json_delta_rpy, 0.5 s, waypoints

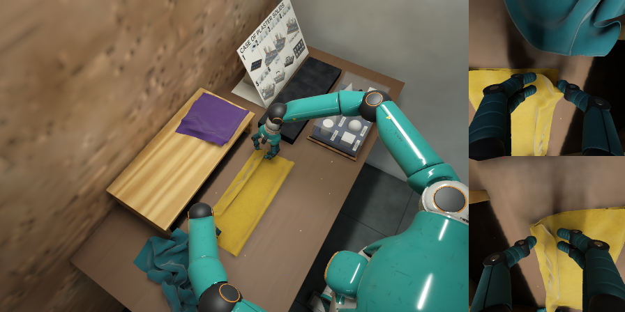R 580 -329 42, 14 11 -98, -99 6 -14, 32, tips 0 -25 145, 12 24 147, -12 24 146. L 589 57 41, 14 -8 -99, 99 2 14, 33, tips 0 25 145, 12 -24 146, -12 -24 146. Base. Camera 280 269 1121, 30 -41 -86, -84 -55 -4

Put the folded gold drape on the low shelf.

{"right": {"position": {"x": -30.8, "y": 25.5, "z": 68.4}, "rotation": {"roll": -2.7, "pitch": 3.5, "yaw": 8.7}, "grip": 0.26, "thumb": {"thumb_x": 0.0, "thumb_y": -0.7, "thumb_z": 0.6}, "index": {"index_x": 0.0, "index_y": 0.3, "index_z": 0.5}, "middle": {"middle_x": 0.0, "middle_y": 0.1, "middle_z": -0.1}}, "left": {"position": {"x": -43.8, "y": 7.4, "z": 68.6}, "rotation": {"roll": -0.7, "pitch": 5.2, "yaw": 14.5}, "thumb": {"thumb_x": 0.0, "thumb_y": 0.4, "thumb_z": 0.3}, "index": {"index_x": 0.0, "index_y": 0.1, "index_z": 0.1}, "middle": {"middle_x": 0.0, "middle_y": -0.4, "middle_z": 0.6}}, "base": {"forward": 0.1, "left": 0.0, "turn_left": 0.0}}
